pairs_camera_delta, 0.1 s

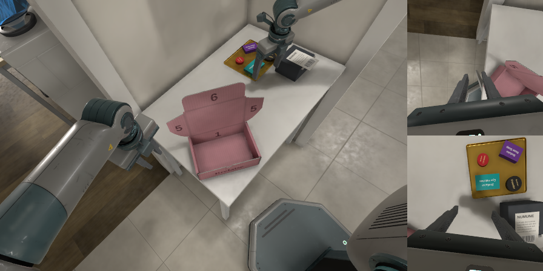R 261 -276 857, 4 39 92, 85 -50 18, 102. L -154 68 615, 8 38 92, 49 -82 30, 40. Base. Camera 1539, -10 -47 -88

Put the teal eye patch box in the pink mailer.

R: position x=-14 y=-54 z=+44 rotation rx=+0.9 ry=-2.8 rz=-3.7 grip=+3 | L: position x=+0 y=+0 z=+0 rotation rx=+0.0 ry=+0.1 rz=+0.0 | base forward=+0 left=+0 turn_left=+0.0
